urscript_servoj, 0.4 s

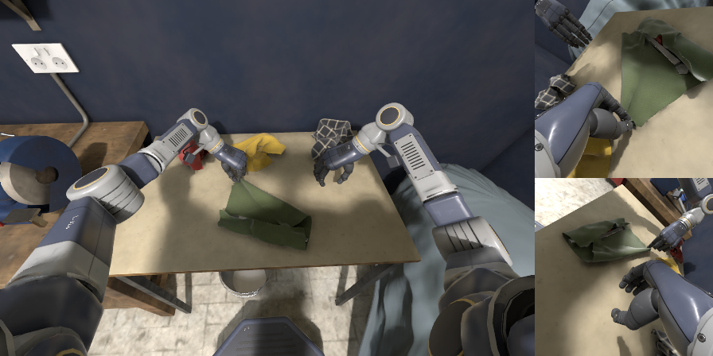R joints 44 60 -57 69 85 -97 -74, 517 -226 888, 0 -1 -100, -1 100 -1, 38, tips 15 20 124, 21 73 125, 4 73 125, -12 74 122, -27 75 109. L joints 11 73 -77 26 109 -84 -97, 593 76 825, -1 -2 -100, 29 96 -2, 0, tips 15 -38 125, 17 -51 126, 6 -45 63, -10 -43 56, -22 -41 51. Torso joints 546. Base. Head -3 50. Camera 111 -5 1402, 64 -3 -77, -5 -100 0
servoj([0.7709, 1.0467, -0.9893, 1.2005, 1.4779, -1.6920, -1.2846]) # right
rq_move(153) # right
set_thumb([0.015, 0.020, 0.124]) # right
set_index([0.021, 0.073, 0.125]) # right
set_middle([0.004, 0.073, 0.125]) # right
set_ring([-0.012, 0.074, 0.122]) # right
set_little([-0.027, 0.075, 0.109]) # right
servoj([0.1863, 1.2740, -1.3370, 0.4622, 1.9031, -1.4574, -1.6943]) # left
rq_move(255) # left
set_thumb([0.015, -0.038, 0.125]) # left
set_index([0.017, -0.051, 0.126]) # left
set_middle([0.006, -0.045, 0.063]) # left
set_ring([-0.010, -0.043, 0.056]) # left
set_little([-0.022, -0.041, 0.051]) # left
set_torso([0.546])
set_base([0.000, 0.000, 0.0000])
set_head([-0.0543, 0.8716])

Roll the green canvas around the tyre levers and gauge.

servoj([0.7697, 1.0465, -0.9888, 1.2028, 1.4779, -1.6921, -1.2815]) # right
set_middle([0.004, 0.074, 0.126]) # right
set_ring([-0.013, 0.073, 0.121]) # right
servoj([0.1874, 1.2764, -1.3366, 0.4621, 1.9023, -1.4576, -1.6938]) # left
set_thumb([0.017, -0.062, 0.115]) # left
set_index([0.020, -0.030, 0.116]) # left
set_little([-0.021, -0.041, 0.051]) # left
